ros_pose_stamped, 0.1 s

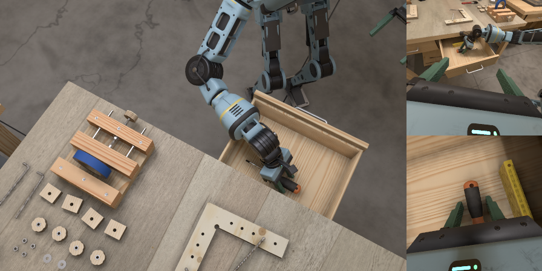R 614 -293 19, 45 32 -83, 66 -75 6, 52. L 390 30 351, 30 -82 -49, -95 -29 -11, 110. Camera 884 -636 1340, -35 9 -93, 27 96 -1
right_pose: {position: {x: 0.6144, y: -0.2934, z: 0.0194}, orientation: {x: -0.892, y: -0.345, z: -0.282, w: 0.073}}
right_gripper: {position: 0.0515}
left_pose: {position: {x: 0.3896, y: 0.0299, z: 0.3512}, orientation: {x: 0.674, y: -0.536, z: 0.434, w: 0.263}}
left_gripper: {position: 0.1100}

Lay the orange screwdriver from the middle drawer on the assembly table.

right_pose: {position: {x: 0.6145, y: -0.2936, z: 0.0198}, orientation: {x: -0.892, y: -0.344, z: -0.282, w: 0.073}}
right_gripper: {position: 0.0151}
left_pose: {position: {x: 0.3896, y: 0.0298, z: 0.3512}, orientation: {x: 0.674, y: -0.536, z: 0.434, w: 0.263}}
